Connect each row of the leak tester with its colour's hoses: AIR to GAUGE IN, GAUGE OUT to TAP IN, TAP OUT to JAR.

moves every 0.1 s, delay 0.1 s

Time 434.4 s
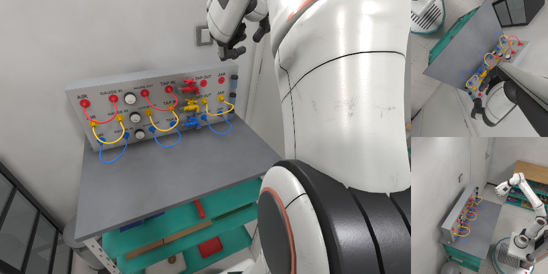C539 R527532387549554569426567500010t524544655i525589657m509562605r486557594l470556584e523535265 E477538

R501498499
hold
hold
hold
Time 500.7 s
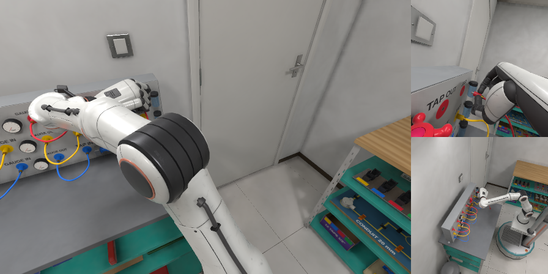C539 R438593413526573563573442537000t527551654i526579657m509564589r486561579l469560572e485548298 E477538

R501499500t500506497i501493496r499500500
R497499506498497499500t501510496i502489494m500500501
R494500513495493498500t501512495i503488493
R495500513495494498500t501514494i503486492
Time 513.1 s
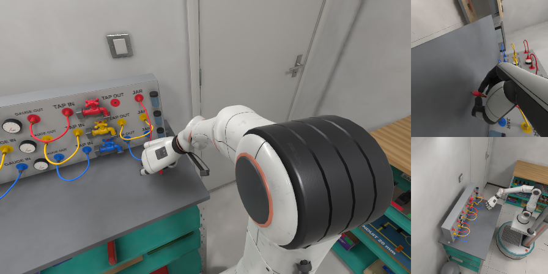C539 R452645381479583553408502460002t525549655i526582657m509561605r486557594l470556584e520535279 E477538

Rt500499500i500499499
Rt500503498i500495497m500500498r500500499l500500499
Rt501509495i501491494m500500495r500500496l500500496
Rt502513493i503488493l501500496
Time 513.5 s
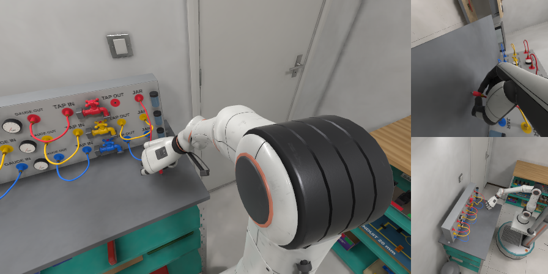C539 R452645381479583553408502460000t524549654i526580656m509562603r486557592l470556583e520535279 E477538

Ri502489494m500500495r500500496l501501496
Rt501512495i502488494m500500496r500500496l501501497
Rm500500496r500500496l501501497
Ri502488495m500500496r500501496l500501497
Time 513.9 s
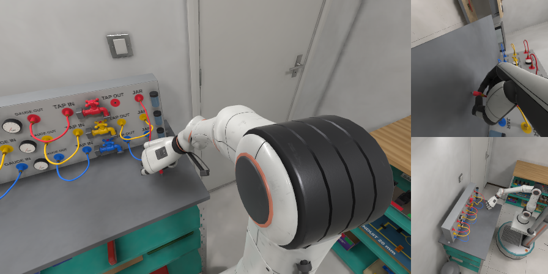C539 R452646381479583553408502460000t524550653i526579656m509562597r486557587l470557578e520535279 E477538

Rm500500496r500501496l500501497
R500497499t502512495m500500496r499501496l500501497
R499485495497502501500m500501496r499501497l500501497
R498470490494505503500
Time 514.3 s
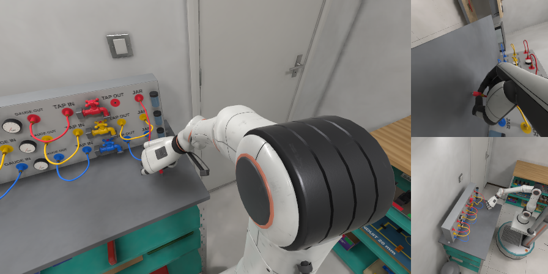C539 R452643380480583551408501461000t524550653i526579657m509562592r486558582l470559574e521535277 E477538

R497457483489509504500m500502498r500502498l500501498
R496450477484511505500t502513495i503487493m500501498
R494447473481513506500
R493447472480515506500r499502499
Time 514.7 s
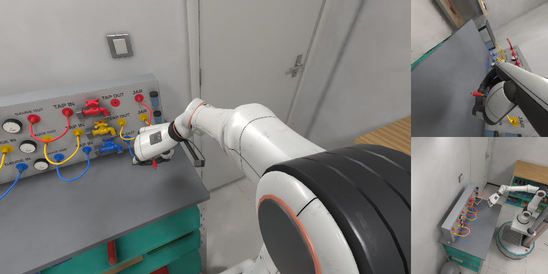C539 R450623370480591536403488478000t524551654i527579657m509564589r486560580l469560572e525535265 E477538

R492451473479515505500
R490454475478514505500
R486458480478514505500
R483462484478514505500
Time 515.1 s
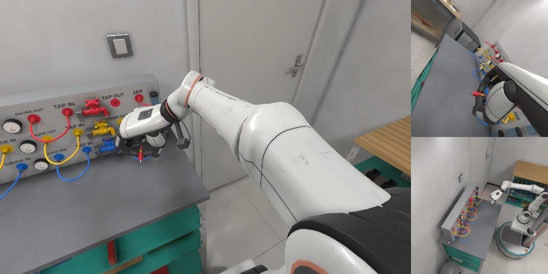C539 R445603358478597512403478505000t524551654i527579657m509564589r485561579l469560572e528536258 E477538

R479467489478515504500
R477472494479516504500
R475479498481518503500
R475485501484519501500
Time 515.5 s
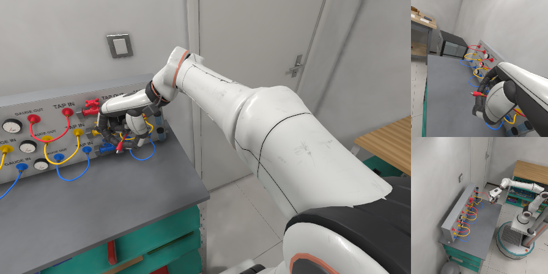C539 R435591354474596487409480535000t524551654i527579657m509564589r485561579l469560572e527536261 E477538

R476490505487521500500
R478494508490523499500
R480496510494523500500
R481497512497523500500
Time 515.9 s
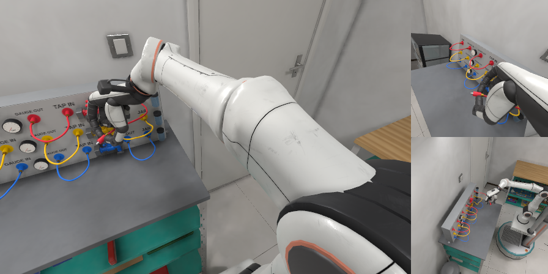C539 R424588356470593480425490565000t524551654i527579657m509564589r485561579l469560572e528535264 E477538

R483497512499523501500
R485497512500522502500
R487497512500520503500
R487498513500520503500
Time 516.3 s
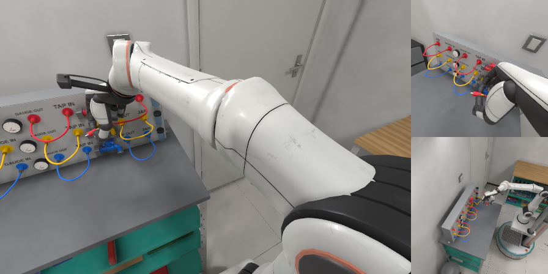C539 R417587362463592487449491586000t524551654i527579657m509564589r485561579l469560572e529535265 E477538

R488500515500520502500
R490502516499520501500
R492503519499521501500
R493502521500522502500
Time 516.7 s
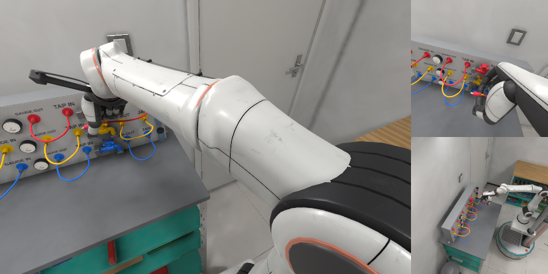C539 R412588369459591497477493597000t524551654i527579657m509564589r485561579l469560572e526535269 E477538

R494501525500523502500
R496500526499525503500
R497499527499526504500
R499498525498526504500
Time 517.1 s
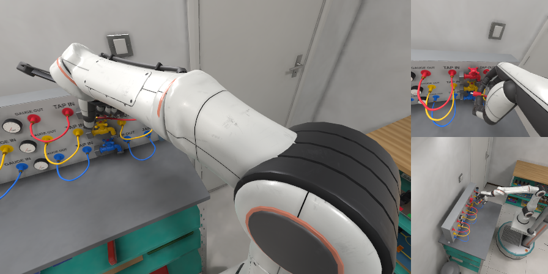C539 R409588381456589511514495599000t524551654i527579657m509564589r485561579l469560572e518535275 E477538

R501500521496525505500
R503502519494525506500
R504505516492524507500
R505507513490522508500
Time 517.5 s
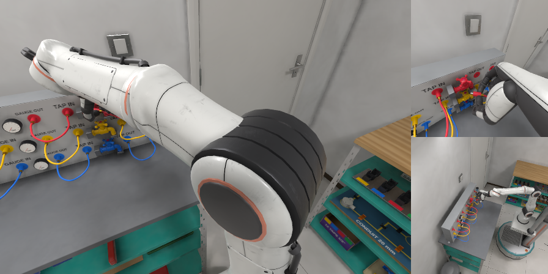C539 R409589390454587519548506587000t524551654i527579657m509564589r485561579l469560572e509537282 E477538

R508509512488521509500
R510509512488519511500
R512508513488518513500
R512507514488517514500
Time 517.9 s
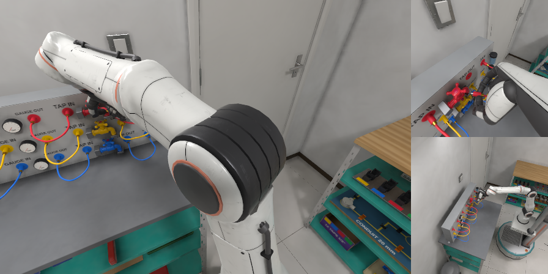C539 R412593395446582519569530566000t524551654i527579657m509564589r485561579l469560572e504538288 E477538

R511505515488515514500
R509503516489513514500
R506501514491511512500
R504500512492509510500
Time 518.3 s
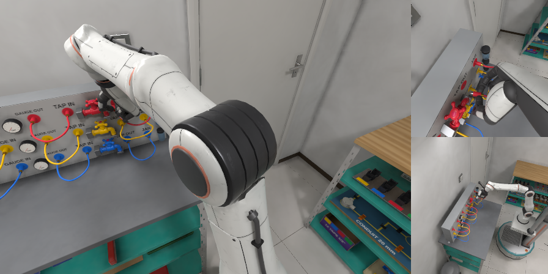C539 R414594402434573519572554544000t524551654i527579657m509564589r485561579l469560572e503540293 E477538

R502499509494506508500
R502499506497504505500
R501499503498502502500
R501499501499501501500
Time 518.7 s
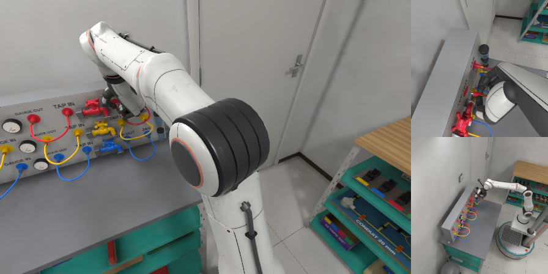C539 R414594405430568519570562535000t524551654i527579657m509564589r485561579l469560572e502541296 E477538

hold
hold
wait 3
R502498499
hold
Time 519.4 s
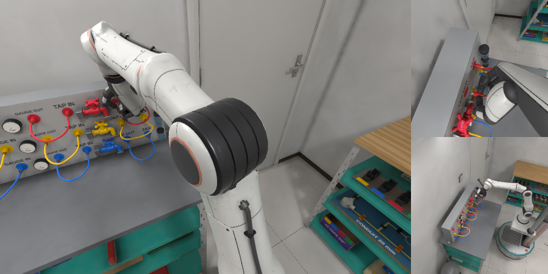C539 R414594405429568519570563535000t524551654i527579657m509564589r485561579l469560572e503541296 E477538

hold
hold
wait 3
R497500502497506500500t503520491i502480489m500500501l500500501
R493501504495510499500t504525487i504475484
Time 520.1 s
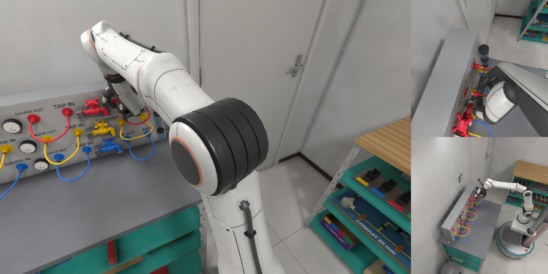C539 R414594406430569520571563531000t524551654i528579657m509564589r485561579l469560572e501542298 E477538

R494502504496508499500t504526487
R498500503i504474483l501500500
R500498502m500500499
R500498502
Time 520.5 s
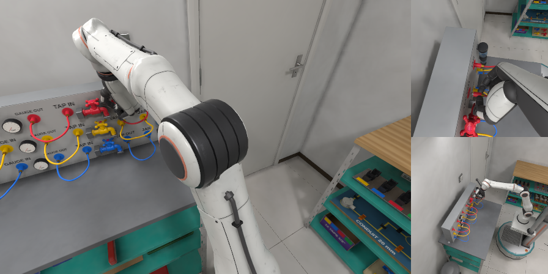C539 R412595407433570523574563524000t523551653i526579657m509564589r485561580l469560572e498544301 E477538

R500499502
R500499503
R500499502
R501499501499501500500
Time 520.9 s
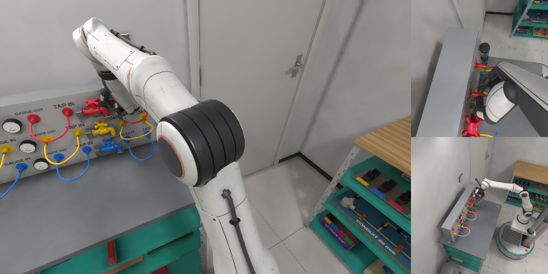C539 R411595409432570523574563524000t522552653i526579657m509564589r485561580l469560572e497545303 E477538

R500498501498502500500
R498497501498503499500
R498497501499502499500
R499498501499501500500
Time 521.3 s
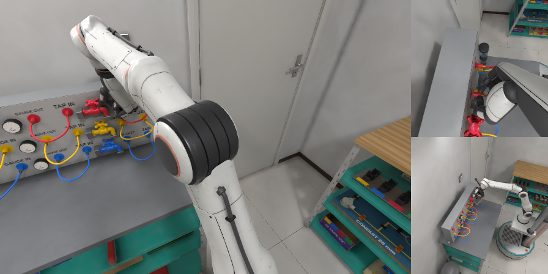C539 R411595409434572523575563519000t522552653i526579657m509564589r485561580l469560572e495546305 E477538

R500498501499501500500
hold
hold
hold
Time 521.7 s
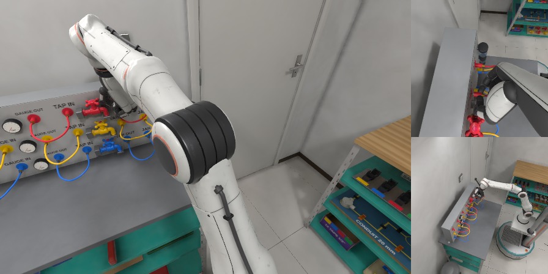C539 R411594409434572523575563518000t522552653i526579657m509564589r485561580l469560572e494547305 E477538

R500498502
R501497502
hold
hold
R500499501
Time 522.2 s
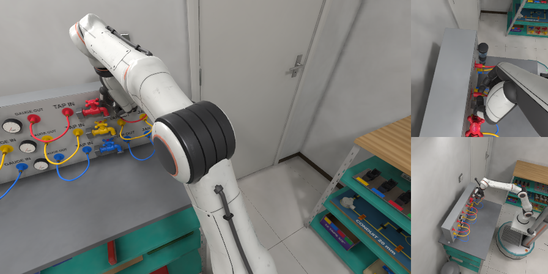C539 R411594409434572523575563518000t522552653i526579657m509564589r485561580l469560572e494547305 E477538

R500501501
R500501501
hold
R500499502
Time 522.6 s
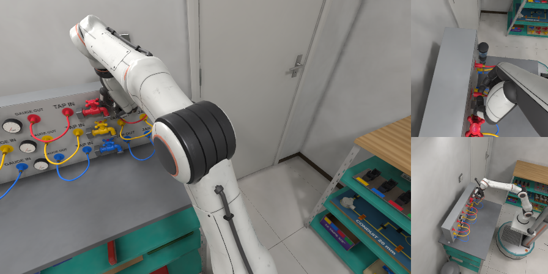C539 R411595409434572523575563518000t522552653i526579657m509564589r485561580l469560572e494547305 E477538

R500498503
R500497503
hold
hold
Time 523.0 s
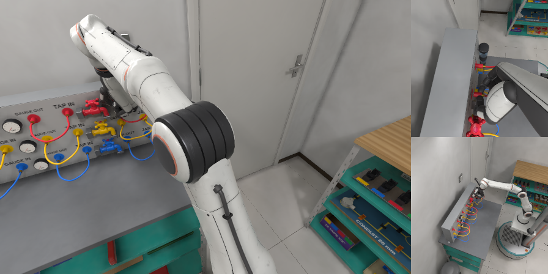C539 R411595410434572523575563518000t522552653i526579657m509564589r485561580l469560572e494547306 E477538

hold
R499498503
R498498504
R497498505
R496497507500500500500
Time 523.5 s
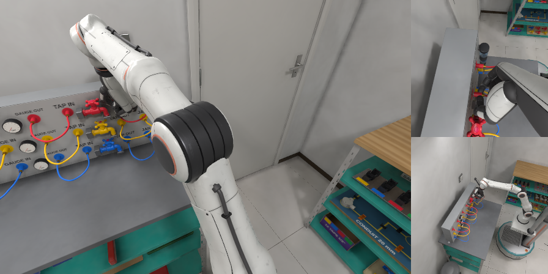C539 R411595410434572523575563517000t522552653i526579657m509564589r485561580l469560572e493547307 E477538

R495498508499502500500
R494499507498502499500
R496498506501499500500
R498498507504495501500
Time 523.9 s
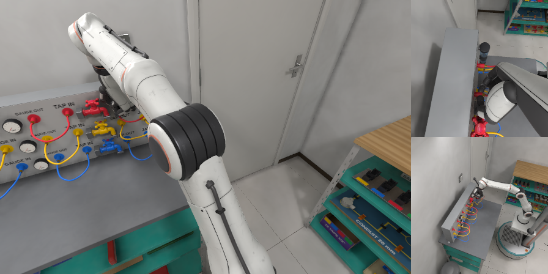C539 R410595411435572524576563515000t520553653i526580657m509564589r485561580l469560572e491549309 E477538

R499498506504494501500
hold
R498498506
hold
Rt507521490i505477486
R500499502502498500500t503509496i502489495
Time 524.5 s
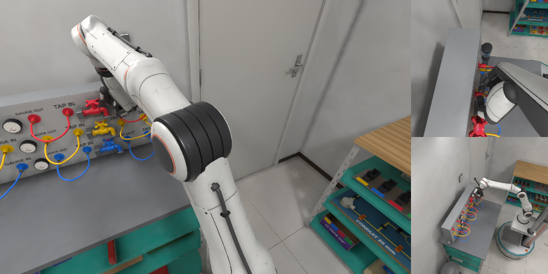C539 R410595412433571523575564519000t520553653i526580657m509564589r485561580l469560572e493548307 E477538

R502499499503496500500t500499500i500499500l500500501
R502500498t500499500i500501500l500500501
R502500498500498500500t500499500l501500500
Rt500499499i500502499l501500500
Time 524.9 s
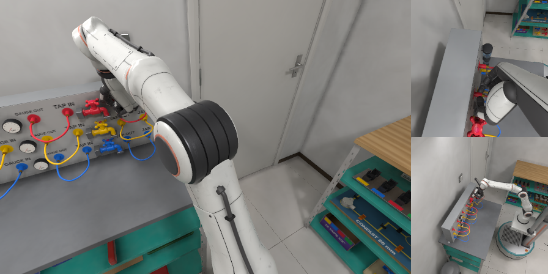C539 R410595411433570523574563524001t520550654i526582657m509564589r485561580l468560573e495546304 E477538

hold
hold
hold
R506495498
R512491495
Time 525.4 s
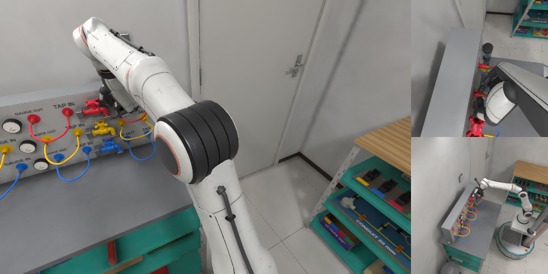C539 R411595410432570523574563524003t520549653i526583657m509564589r485561580l468560573e496546304 E477538

R520482491
R525473487t501499500i500503500m500499503r500499502l500499502
R526467478t502492501i499508500m500499508r501496505l501498505
R523467467t502486504i498513500m500500510r501496506l501497508
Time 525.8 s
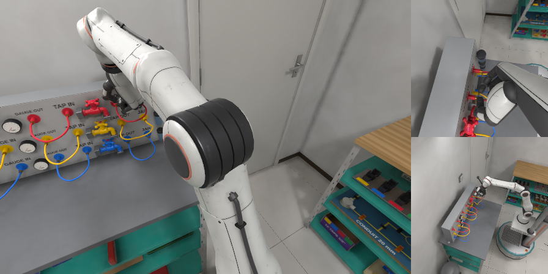C539 R419586406432570523573564524004t521548653i525585657m509563591r485560581l468559574e503541297 E477538

R521469458t501487502i498512500m500500509r500498508l501499504
R522474454t501493500m500499508l500500502
R522483455r500500503l501500502
R521492458m500500503r500500503
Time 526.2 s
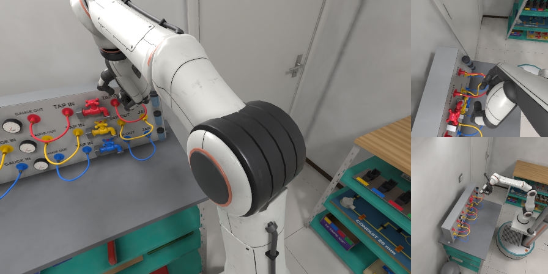C539 R428574389432570523573563524024t523535655i524598657m509562603r486557590l469557580e514536282 E477538

R517500465m500500502r500500503l500500502
R514503472r500500503l500500502
R509504481
R506503488l501499501
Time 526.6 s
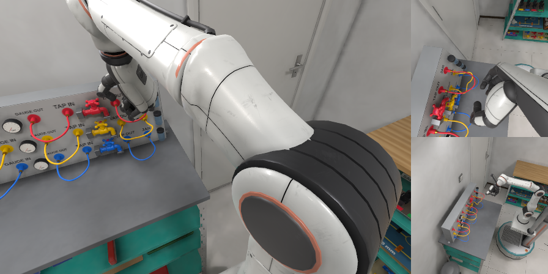C539 R435574375432570523573564524024t523534654i523599657m509562606r486557593l469557583e522535272 E477538

R503502494l501499501
Rl501499501
R501499500
Rl500500501
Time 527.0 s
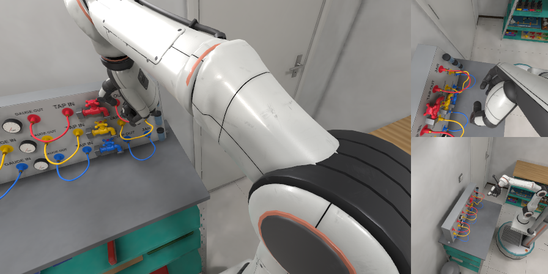C539 R436575373432570523574563524024t523534654i523599657m509561606r486557594l470556584e523535271 E477538

hold
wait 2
R500500500
hold
hold
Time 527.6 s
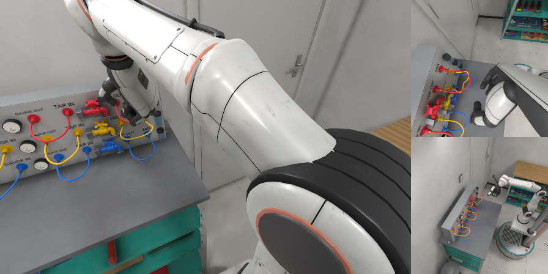C539 R436575373432570523574563524024t523534654i523599657m509561606r486557594l469556585e523535271 E477538

hold
hold
hold
hold
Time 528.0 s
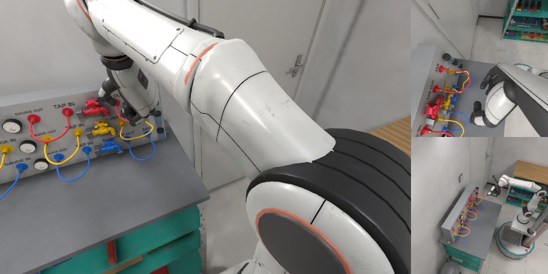C539 R436575373432570523574563524024t523534654i523599657m509561606r486557594l469556585e523535271 E477538

hold
hold
hold
hold
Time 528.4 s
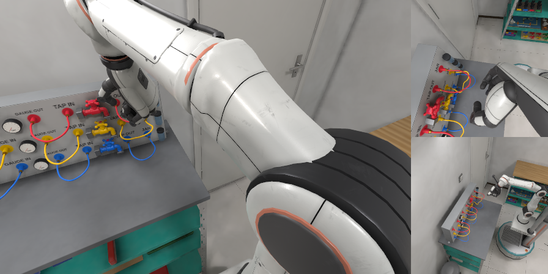C539 R436575373432570523574563524024t523534654i523599657m509561606r486557594l469556585e523535271 E477538

done
